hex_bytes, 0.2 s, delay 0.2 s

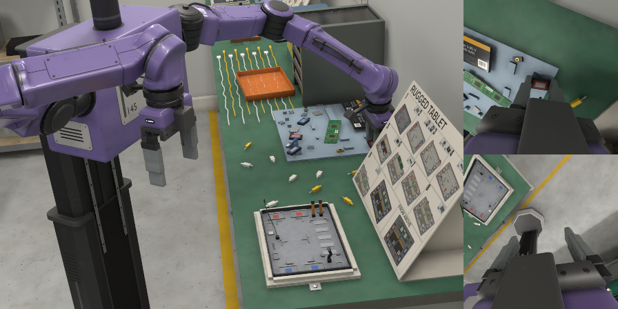R -148 549 1023, 0 100 0, -49 0 -87, 94. L 331 854 1639, 0 97 23, 24 23 -94, 37. Base. Camera 882, -4 46 88, 100 8 0

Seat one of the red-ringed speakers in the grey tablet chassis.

8008008008008008000007608056D37EE7F58C8A6A800800800
